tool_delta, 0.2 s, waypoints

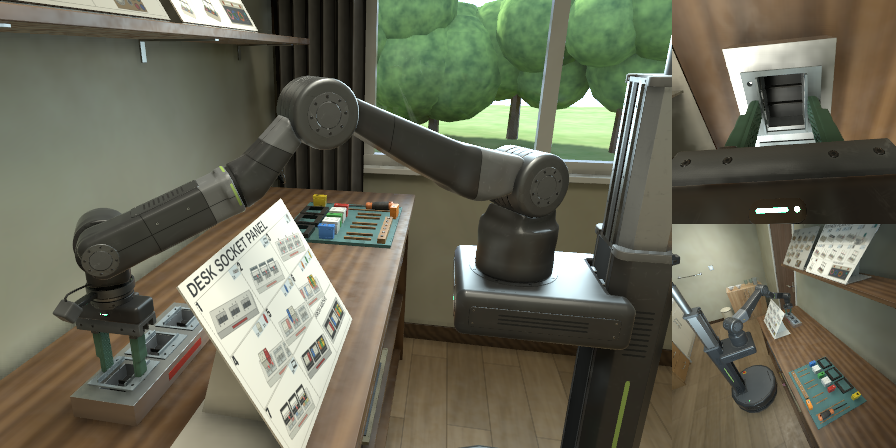R -347 479 701, 0 100 0, -98 0 21, 50. Base. Camera 541, 0 32 95, 100 0 0

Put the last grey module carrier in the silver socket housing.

R500500505500500500490
